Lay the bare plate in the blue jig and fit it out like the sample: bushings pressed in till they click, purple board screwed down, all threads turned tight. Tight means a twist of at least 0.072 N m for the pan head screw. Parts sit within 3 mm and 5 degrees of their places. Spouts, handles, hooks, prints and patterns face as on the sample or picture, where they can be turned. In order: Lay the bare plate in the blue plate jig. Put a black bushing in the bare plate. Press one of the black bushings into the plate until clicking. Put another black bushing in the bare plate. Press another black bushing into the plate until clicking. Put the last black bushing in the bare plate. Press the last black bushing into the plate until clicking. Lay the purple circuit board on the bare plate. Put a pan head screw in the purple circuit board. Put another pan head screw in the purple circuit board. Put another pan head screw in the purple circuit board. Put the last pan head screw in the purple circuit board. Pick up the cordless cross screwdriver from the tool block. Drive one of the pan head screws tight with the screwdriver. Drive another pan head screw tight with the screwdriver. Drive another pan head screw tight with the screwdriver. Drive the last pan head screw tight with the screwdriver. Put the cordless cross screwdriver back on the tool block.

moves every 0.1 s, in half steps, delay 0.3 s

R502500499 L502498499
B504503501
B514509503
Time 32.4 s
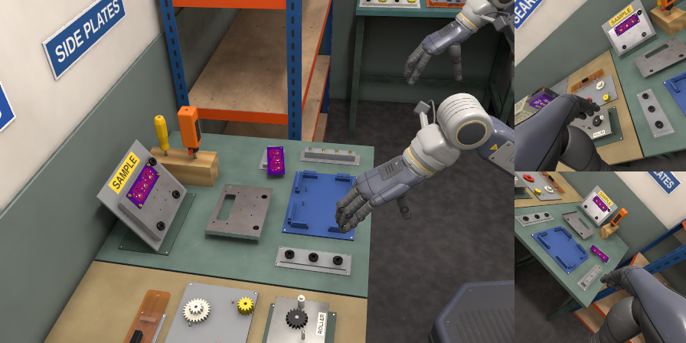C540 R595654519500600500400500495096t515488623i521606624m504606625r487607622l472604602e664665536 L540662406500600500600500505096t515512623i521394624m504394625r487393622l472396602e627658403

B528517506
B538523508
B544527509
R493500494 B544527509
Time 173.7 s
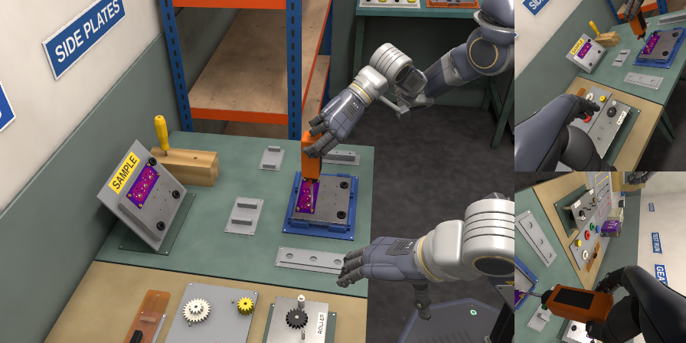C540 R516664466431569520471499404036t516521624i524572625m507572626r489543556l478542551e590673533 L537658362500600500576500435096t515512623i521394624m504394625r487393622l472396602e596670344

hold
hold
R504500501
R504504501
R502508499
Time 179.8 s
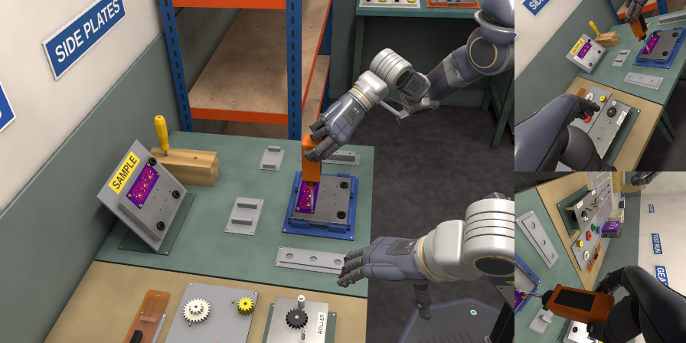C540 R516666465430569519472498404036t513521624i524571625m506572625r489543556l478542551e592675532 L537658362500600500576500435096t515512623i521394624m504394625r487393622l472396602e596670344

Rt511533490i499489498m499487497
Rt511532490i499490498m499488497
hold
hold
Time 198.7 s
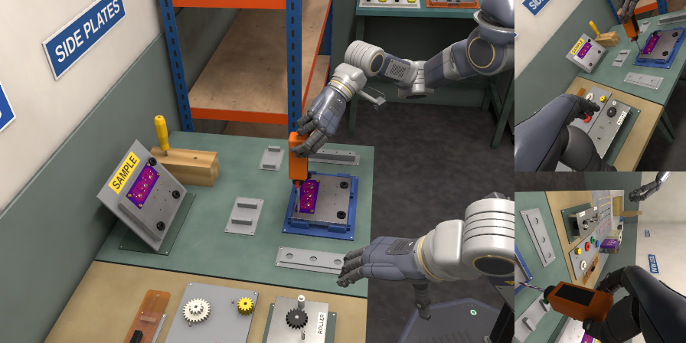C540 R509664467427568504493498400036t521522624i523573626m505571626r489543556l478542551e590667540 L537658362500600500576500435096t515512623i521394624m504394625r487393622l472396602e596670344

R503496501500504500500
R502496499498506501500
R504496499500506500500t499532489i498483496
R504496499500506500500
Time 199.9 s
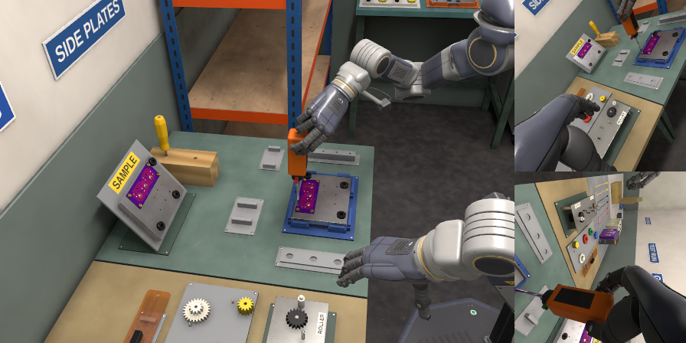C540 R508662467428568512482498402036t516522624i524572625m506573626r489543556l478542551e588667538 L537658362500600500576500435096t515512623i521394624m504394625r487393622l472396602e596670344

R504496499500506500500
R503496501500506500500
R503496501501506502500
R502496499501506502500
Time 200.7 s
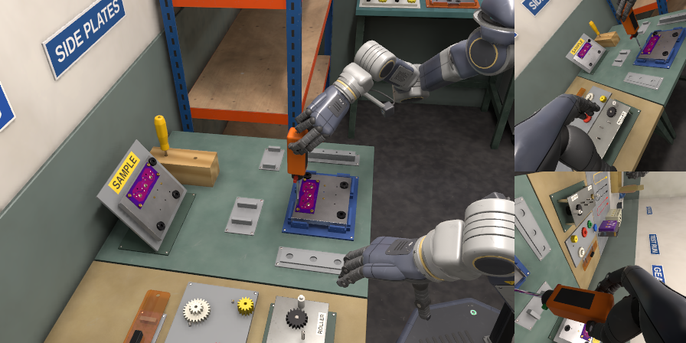C540 R508662468429568519473498404036t515522624i524572625m506573626r489543556l478542551e586668536 L537658362500600500576500435096t515512623i521394624m504394625r487393622l472396602e596670344

R503500501
R502502499
R502502499
R503500501
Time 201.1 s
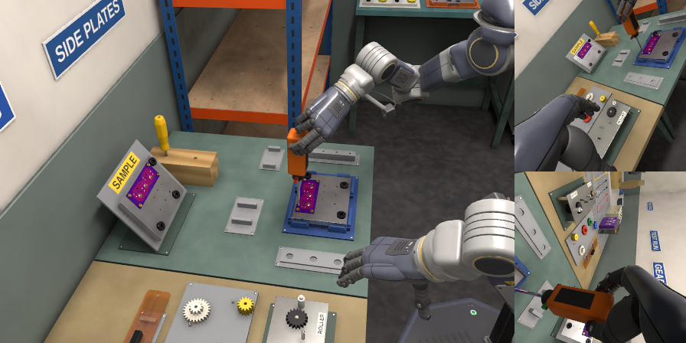C540 R509663468430568520471498404036t515522624i524572625m506573626r489543556l478542551e586668536 L537658362500600500576500435096t515512623i521394624m504394625r487393622l472396602e596670344

R503500501
hold
hold
hold
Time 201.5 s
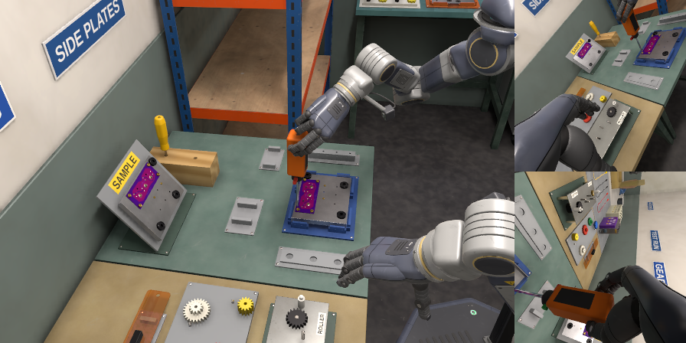C540 R508663468430568520471498404036t515522624i524572625m506573626r489543556l478542551e587669536 L537658362500600500576500435096t515512623i521394624m504394625r487393622l472396602e596670344

R504498499
R504500499
R504502499
R504504499
R504504499
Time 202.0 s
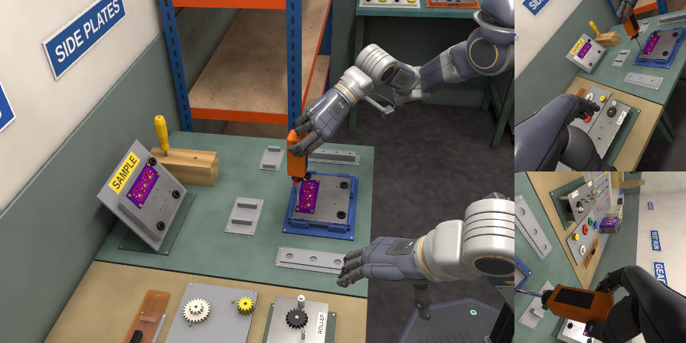C540 R508664468430568520471498404036t515522624i524572625m506573626r489543556l478542551e587669536 L537658362500600500576500435096t515512623i521394624m504394625r487393622l472396602e596670344

R504504499
hold
hold
hold
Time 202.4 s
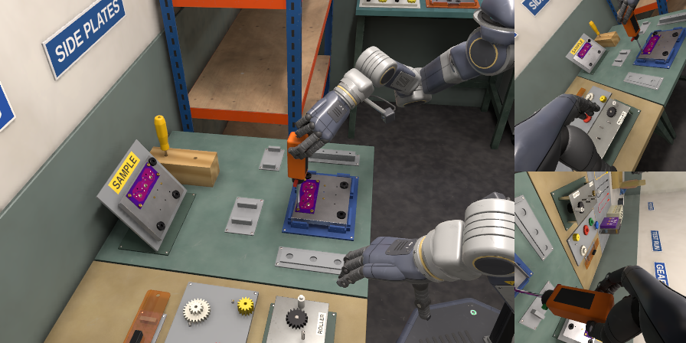C540 R509665467430568520471498404036t515522624i524572625m506573626r489543556l478542551e588670535 L537658362500600500576500435096t515512623i521394624m504394625r487393622l472396602e596670344

R503500501
R503504501
R503508501
R502510499
hold
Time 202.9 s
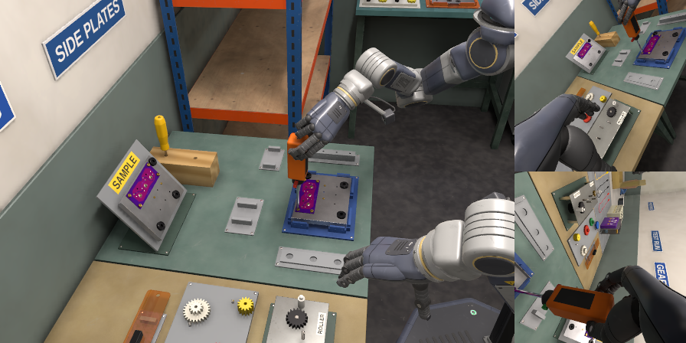C540 R509666467429568520471498404036t515522624i523572625m506573626r489543556l478542551e589671535 L537658362500600500576500435096t515512623i521394624m504394625r487393622l472396602e596670344

hold
hold
hold
hold
hold
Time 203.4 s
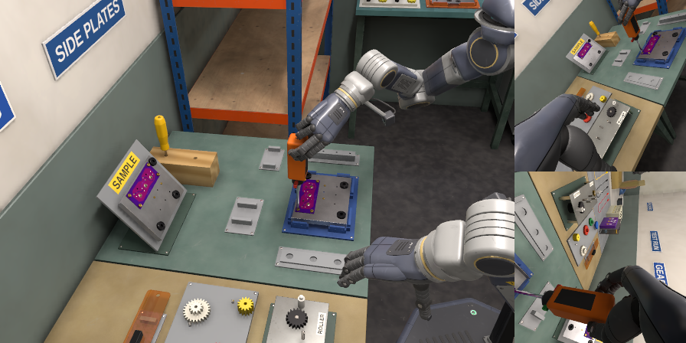C540 R509666467429567520471497404036t513522624i523572625m505573626r489543556l478542551e589671534 L538658362500600500576500435096t515512623i521394624m504394625r487393622l472396602e596670344

hold
Rt504532490m500484495
hold
hold
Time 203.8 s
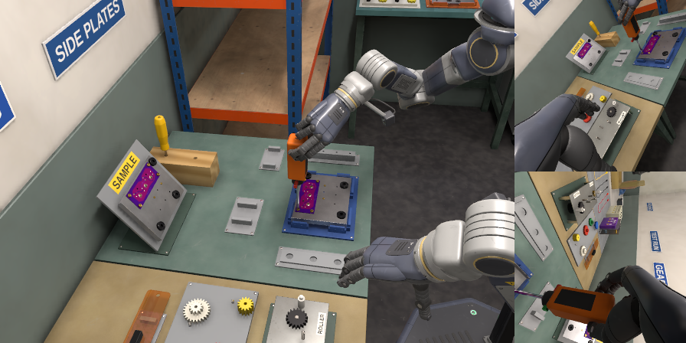C540 R509666467429567519471497404036t513521624i523572625m506573626r489543556l478542551e589671534 L537658362500600500576500435096t515512623i521394624m504394625r487393622l472396602e596670344

R503504503
R503500503
R501498502
R501496502
R503496503500498500500
R503496503500494500500
R503496503500486500500e504486516
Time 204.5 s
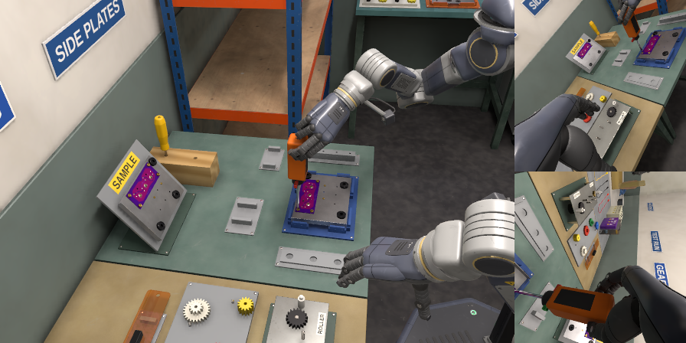C540 R509666467429568519471498404036t514521624i523572625m506573626r489543556l478542551e589671535 L537658362500600500576500435096t515512623i521394624m504394625r487393622l472396602e596670344

R503496503500482500500
R503496503500482500500
R503494501501484502500
R502490499t503531490m500485495
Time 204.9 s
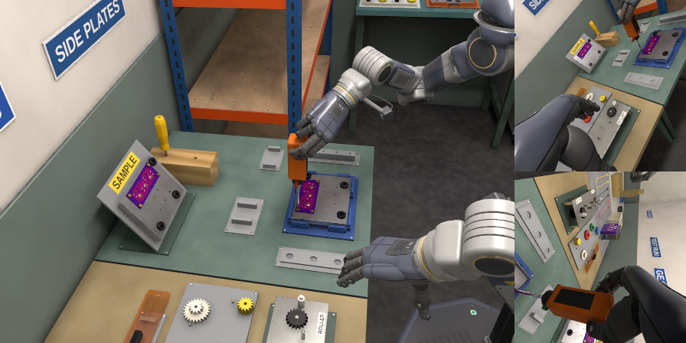C540 R509666467428568513480497402036t515521624i524572625m506573626r489543556l478542551e590669538 L537658362500600500576500435096t515512623i521394624m504394625r487393622l472396602e596670344

R504486499500498500500
hold
hold
hold
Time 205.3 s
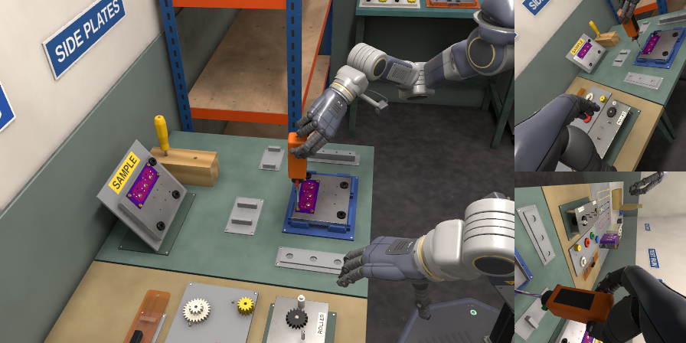C540 R509664467427568507488498401036t515521624i524572625m507573626r489543556l478542551e590667539 L537658362500600500576500435096t515512623i521394624m504394625r487393622l472396602e596670344

R504486501
R503472501
R495458510
R486452524500502500500
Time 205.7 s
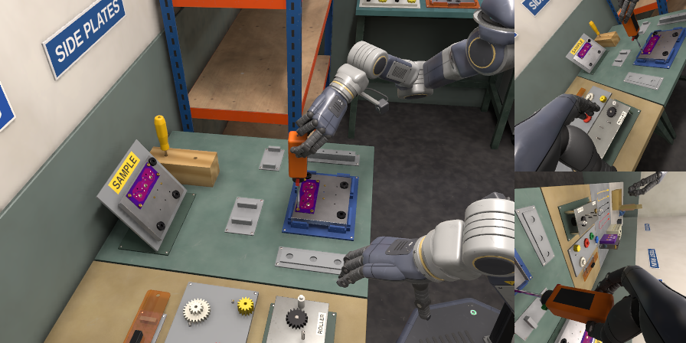C540 R509663467427568508488498401036t516521624i524572625m507573626r489543556l478542551e590666540 L537658362500600500576500435096t515512623i521394624m504394625r487393622l472396602e596670344

R467460548500506500500e486464520
R448474572500510500500e499472520
R440482586500512500500e501480515
R437484585501510502500e495480510
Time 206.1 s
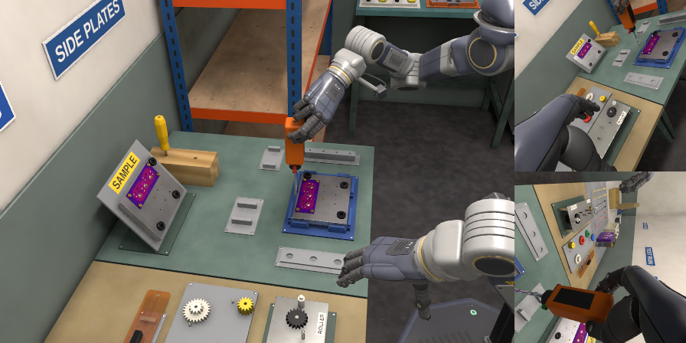C540 R504655473427568509486498401036t516521624i524572625m507573626r489543556l478542551e586660543 L537658362500600500576500435096t515512623i521394624m504394625r487393622l472396602e596670344

R429484575501508502500e483476506
R423482564500506500500e468470501
R416480550e453466494
R410478539e445460488
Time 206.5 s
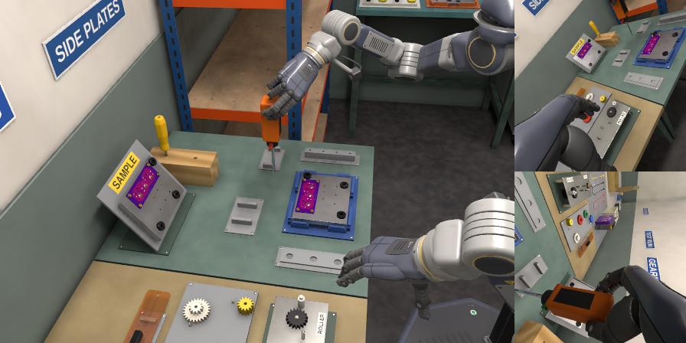C540 R492652490428568514479498402036t516521624i524572625m507573626r489543556l478542551e586656545 L537658362500600500576500435096t515512623i521394624m504394625r487393622l472396602e596670344

R405476531501498502500e435454479
R401476527e431452470
R400480524501496502500e427452458
R402486523e428452450
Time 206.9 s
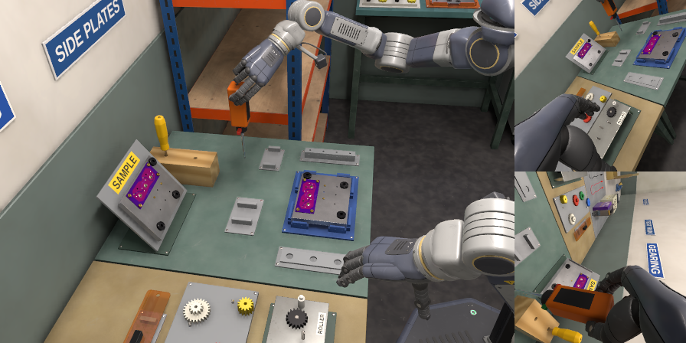C540 R472648501429569515477497403036t516521624i524572625m507573626r489543556l478542551e576649544 L537658362500600500576500435096t515512623i521394624m504394625r487393622l472396602e596670344

R414494521501498502500e437452449
R432500517501498502500
R458508509
R482516502
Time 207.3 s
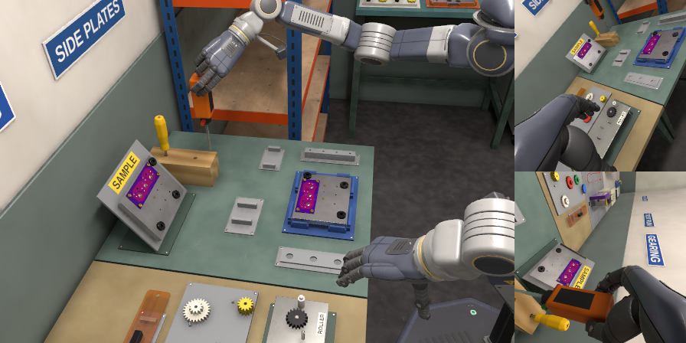C540 R449645506428569513480497402036t516521624i524572625m507573626r489543556l478542551e561638536 L537658362500600500576500435096t515512623i521394624m504394625r487393622l472396602e596670344

R496518501
R502516499
R504510499
hold
